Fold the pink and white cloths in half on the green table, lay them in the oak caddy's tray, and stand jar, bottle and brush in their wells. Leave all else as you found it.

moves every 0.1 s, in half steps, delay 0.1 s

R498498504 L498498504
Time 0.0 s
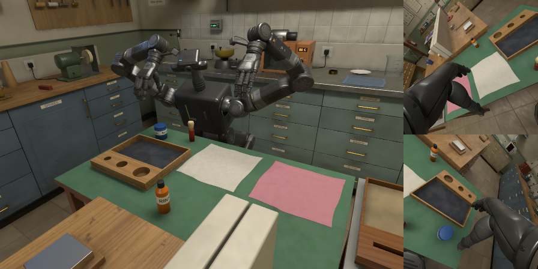C527 R440587521500600500449500414096t515488623i521606624m504606625r487607622l472604602e393565587 L537578489500600500551500586096t515512623i521394624m504394625r487393622l472396602e607579530

R501490506e499500492 L501490506
R503474508498500500500e499496484 L503474508498500500500e506474518
R505454510e500484482 L505456510e509450529
R503444510498500502500e505474484 L503444512e509436531
R501440506e507468487 L501440508498500500500e504428528
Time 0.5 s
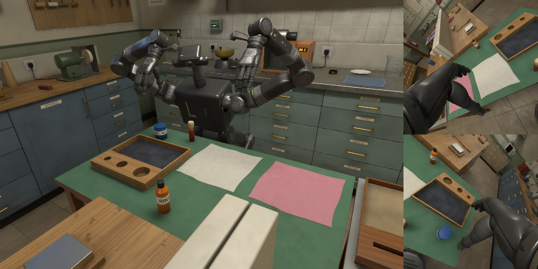C527 R441579522499600499449499414096t515488623i521606624m504606625r487607622l472604602e393562584 L538570490499600499552501586096t515512623i521394624m504394625r487393622l472396602e608570534

R498450500500500500500e507468493 L498448502e504434522
R498458498e506468497 L498456498e506440518
R496464498e504470500 L496460496e505442514
R496462498e504470500 L496460496502500500500e505440514
R496472498e500474500 L496470498e507446511
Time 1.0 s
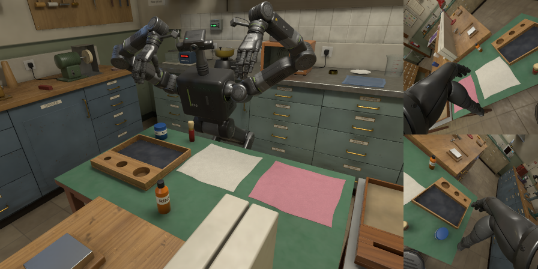C527 R441567522499600499449499414096t515488623i521606624m504606625r487607622l472604602e395554584 L537558490500600500551501586096t515512623i521394624m504394625r487393622l472396602e609553539

R496488496502500498500e500490496 L496486496e505468506
Re497502494 L496498498
R496504498 L496502498
L498496500500500500500
hold
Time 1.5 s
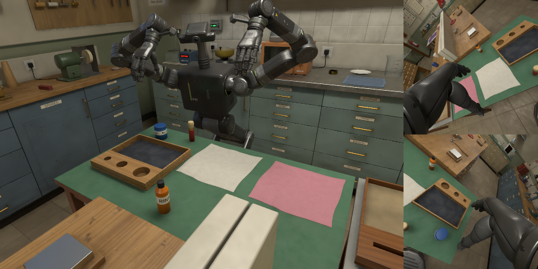C527 R440567521500600500449500414096t515488623i521606624m504606625r487607622l472604602e394553583 L537557489500600500551500586096t515512623i521394624m504394625r487393622l472396602e610549540

hold
hold
Li498500500m500513500r500505501
Li496500500m500539491r500528499l501515506
Li495500500m501556468r501560478l505546502
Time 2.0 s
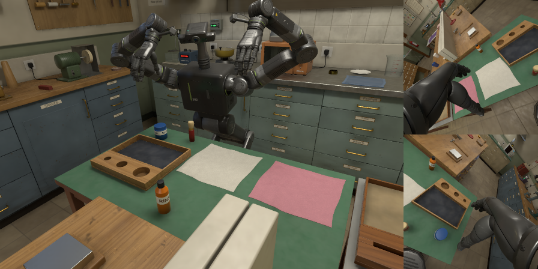C527 R440567521500600500449500414096t515488623i521606624m504606625r487607622l472604602e394553583 L537557489500600500551500586094t515512623i519394624m504411624r487403623l472399604e610549540

Lm502546454r502558452l507563477
Li498500500m502522460r504533448l506547454
Lr502507467l504518458
Lr500500488l500500480
Lr500500498l501500496
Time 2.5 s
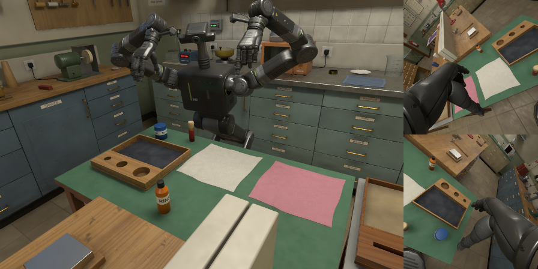C527 R440566521500600500449500414096t515488623i521606624m504606625r487607622l472604602e394553583 L537557489500600500551500586072t515512623i515395624m506456575r490460567l479461562e610549540

Lr500500499l501500498
Ri498500500m500487500r500495501
Ri496500500m500461491r500472499l501485506
Ri495500500m501444468r501440477l505454502
Rm502454454r502442452l507437477 Ll500500499
Ri498500500m502478460r505467448l506453454
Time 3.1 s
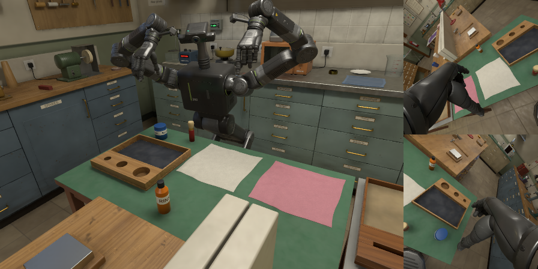C527 R440566521500600500449500414077t515488623i517605624m505556605r485558610l473571608e394553583 L537557489500600500551500586072t515512623i515394624m506456574r490460566l479461561e610549540

Rr502493468l504483460
Rr500500489l500499479
Rr500500497l501500496
Rl501500496 B500501500
Rl501500498 B500505500
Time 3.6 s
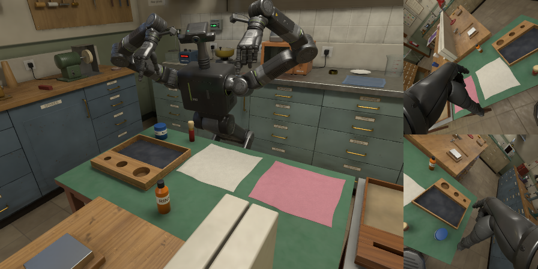C527 R440566521500600500449500414072t515488623i515605624m506544575r490540567l479538562e394553583 L537557489500600500551500586072t515512623i515394624m506456574r490460566l479462560e610549540

Rl500501498 B501513499
B501521498
B501529498
B501535498
B502541497
